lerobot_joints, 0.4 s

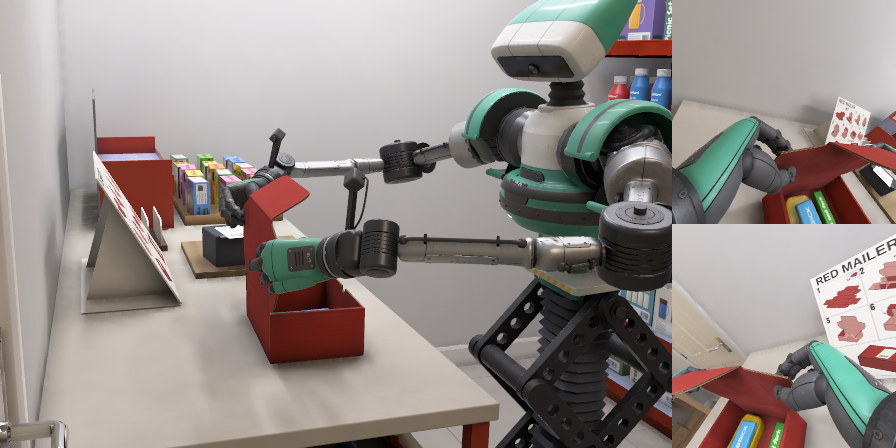R joints 58 57 -54 86 125 -34 17, 604 -171 1067, 0 92 -39, 100 1 2, 2, tips 15 38 124, 24 56 125, 7 54 126, -10 41 66, -22 39 59. L joints 66 58 -66 87 130 -29 16, 605 155 1065, 1 -92 -39, -100 0 -1, 12, tips 15 -30 124, 24 -57 125, 6 -57 125, -10 -40 66, -21 -39 59. Torso joints 295. Base. Camera 818 1285 1379, -26 -94 -22, -97 26 1
{"right_j1.pos": 57.7, "right_j2.pos": 57.4, "right_j3.pos": -54.2, "right_j4.pos": 85.8, "right_j5.pos": 125.3, "right_j6.pos": -34.4, "right_j7.pos": 16.7, "right_grip.pos": 2, "right_thumb_x.pos": 15.3, "right_thumb_y.pos": 37.9, "right_thumb_z.pos": 124.3, "right_index_x.pos": 23.7, "right_index_y.pos": 56.4, "right_index_z.pos": 125.1, "right_middle_x.pos": 6.9, "right_middle_y.pos": 53.8, "right_middle_z.pos": 125.8, "right_ring_x.pos": -9.7, "right_ring_y.pos": 40.5, "right_ring_z.pos": 65.7, "right_little_x.pos": -21.8, "right_little_y.pos": 39.5, "right_little_z.pos": 59.2, "left_j1.pos": 65.8, "left_j2.pos": 58.4, "left_j3.pos": -66.0, "left_j4.pos": 86.9, "left_j5.pos": 130.3, "left_j6.pos": -29.4, "left_j7.pos": 15.9, "left_grip.pos": 13, "left_thumb_x.pos": 15.1, "left_thumb_y.pos": -29.8, "left_thumb_z.pos": 124.0, "left_index_x.pos": 23.9, "left_index_y.pos": -56.7, "left_index_z.pos": 125.5, "left_middle_x.pos": 6.4, "left_middle_y.pos": -57.2, "left_middle_z.pos": 125.2, "left_ring_x.pos": -9.8, "left_ring_y.pos": -40.0, "left_ring_z.pos": 65.7, "left_little_x.pos": -21.0, "left_little_y.pos": -39.4, "left_little_z.pos": 59.1, "t1.pos": 294.8, "forward.pos": 0.0, "left.pos": 0.0, "turn_left.pos": 0.0}

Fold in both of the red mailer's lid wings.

{"right_j1.pos": 57.6, "right_j2.pos": 57.4, "right_j3.pos": -54.1, "right_j4.pos": 85.9, "right_j5.pos": 125.4, "right_j6.pos": -34.4, "right_j7.pos": 16.6, "right_grip.pos": 0, "right_thumb_x.pos": 17.1, "right_thumb_y.pos": 51.6, "right_thumb_z.pos": 118.7, "right_index_x.pos": 22.7, "right_index_y.pos": 49.3, "right_index_z.pos": 122.1, "right_middle_x.pos": 5.1, "right_middle_y.pos": 45.6, "right_middle_z.pos": 120.8, "right_ring_x.pos": -9.7, "right_ring_y.pos": 40.5, "right_ring_z.pos": 62.7, "right_little_x.pos": -20.8, "right_little_y.pos": 39.5, "right_little_z.pos": 56.2, "left_j1.pos": 65.8, "left_j2.pos": 58.4, "left_j3.pos": -66.0, "left_j4.pos": 86.9, "left_j5.pos": 130.3, "left_j6.pos": -29.4, "left_j7.pos": 15.9, "left_grip.pos": 0, "left_thumb_x.pos": 15.1, "left_thumb_y.pos": -36.2, "left_thumb_z.pos": 124.0, "left_index_x.pos": 24.0, "left_index_y.pos": -50.2, "left_index_z.pos": 125.6, "left_middle_x.pos": 6.5, "left_middle_y.pos": -50.7, "left_middle_z.pos": 125.2, "left_ring_x.pos": -9.9, "left_ring_y.pos": -40.2, "left_ring_z.pos": 65.3, "left_little_x.pos": -21.4, "left_little_y.pos": -39.5, "left_little_z.pos": 58.4, "t1.pos": 294.8, "forward.pos": 0.0, "left.pos": -0.1, "turn_left.pos": 0.0}
